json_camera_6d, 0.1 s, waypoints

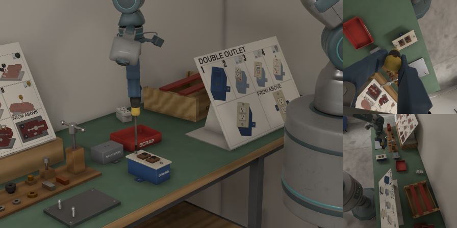R -98 -58 1518, 3 95 30, 4 30 -95, 31. Base. Camera 1555, -1 -94 -34
{"arm": {"position": [-0.098, -0.058, 1.518], "rotation": [0.999, -0.043, 0.024, 0.036, 0.300, -0.953], "gripper": 0.031}, "base": [0.000, 0.000, 0.000]}

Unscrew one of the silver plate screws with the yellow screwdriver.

{"arm": {"position": [-0.106, -0.059, 1.520], "rotation": [0.672, 0.233, -0.703, -0.740, 0.200, -0.642], "gripper": 0.000}, "base": [0.000, -0.001, 0.000]}
